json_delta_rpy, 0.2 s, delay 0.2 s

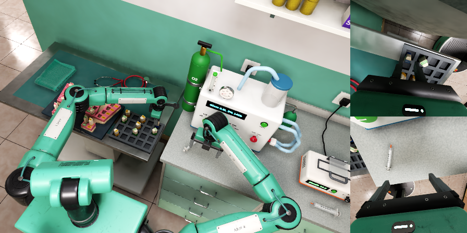R 512 -265 256, 0 0 -100, 0 -100 0, 110. L 687 26 72, -1 0 -100, -99 -15 1, 30. Camera -79 -243 1248, 57 13 -81, 36 -93 11

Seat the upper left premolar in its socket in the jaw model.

{"left": {"position": {"x": 1.8, "y": -1.0, "z": -3.6}, "rotation": {"roll": -0.1, "pitch": 0.0, "yaw": 0.0}}}
